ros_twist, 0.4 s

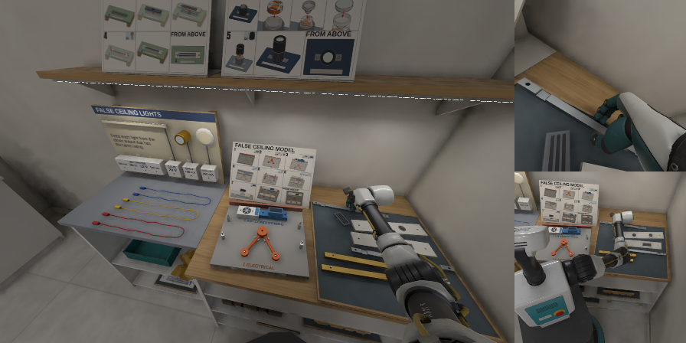R 492 -639 836, 5 3 -100, 83 -55 2, 24, tips 15 28 124, 24 67 125, 6 66 125, -10 40 66, -21 39 60. Base. Camera 92 -33 1469, 77 -25 -59, -30 -95 1

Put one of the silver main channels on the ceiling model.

twist: {linear: {x: 0.001, y: -0.001, z: -0.023}, angular: {x: 0.00, y: 0.00, z: 0.00}}
gripper: {position: 0.024}
thumb: {thumb_x: 0.000, thumb_y: 0.000, thumb_z: 0.000}
index: {index_x: 0.000, index_y: 0.000, index_z: 0.000}
middle: {middle_x: 0.000, middle_y: 0.000, middle_z: 0.000}
ring: {ring_x: 0.000, ring_y: 0.000, ring_z: 0.000}
little: {little_x: 0.000, little_y: 0.000, little_z: 0.000}
cmd_vel: {linear: {x: 0.000, y: 0.000}, angular: {z: 0.000}}
